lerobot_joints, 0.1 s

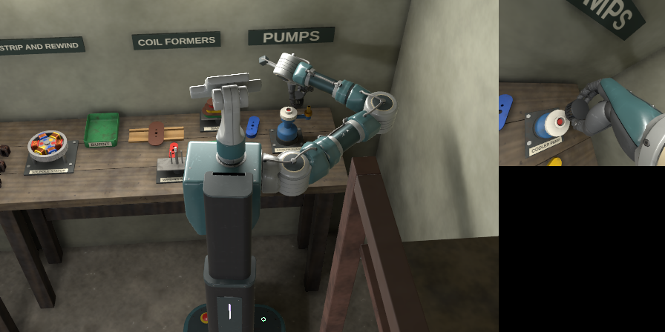R joints 99 53 -91 113 60 -95 90, 552 -206 196, 0 -1 -100, 84 -54 1, 37, tips 15 20 124, 24 74 125, 6 72 125, -10 42 56, -22 42 51. Torso joints 652. Base. Camera -1061 -72 1545, 69 1 -73, 3 -100 1
{"j1.pos": 99.1, "j2.pos": 52.9, "j3.pos": -90.8, "j4.pos": 113.0, "j5.pos": 59.9, "j6.pos": -95.3, "j7.pos": 89.6, "grip.pos": 39, "thumb_x.pos": 14.7, "thumb_y.pos": 20.4, "thumb_z.pos": 124.1, "index_x.pos": 24.2, "index_y.pos": 73.5, "index_z.pos": 125.4, "middle_x.pos": 5.7, "middle_y.pos": 72.3, "middle_z.pos": 124.9, "ring_x.pos": -10.3, "ring_y.pos": 42.0, "ring_z.pos": 56.2, "little_x.pos": -21.9, "little_y.pos": 42.0, "little_z.pos": 51.0, "t1.pos": 651.8, "forward.pos": 0.0, "left.pos": 0.0, "turn_left.pos": 0.0}

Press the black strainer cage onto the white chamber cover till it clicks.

{"j1.pos": 98.7, "j2.pos": 52.6, "j3.pos": -90.3, "j4.pos": 116.5, "j5.pos": 60.5, "j6.pos": -97.1, "j7.pos": 92.2, "grip.pos": 24, "thumb_x.pos": 17.7, "thumb_y.pos": 48.3, "thumb_z.pos": 116.1, "index_x.pos": 22.3, "index_y.pos": 58.5, "index_z.pos": 122.2, "middle_x.pos": 5.5, "middle_y.pos": 60.0, "middle_z.pos": 120.5, "ring_x.pos": -10.5, "ring_y.pos": 42.2, "ring_z.pos": 56.1, "little_x.pos": -21.5, "little_y.pos": 42.0, "little_z.pos": 50.8, "t1.pos": 651.8, "forward.pos": 0.0, "left.pos": 0.0, "turn_left.pos": 0.0}
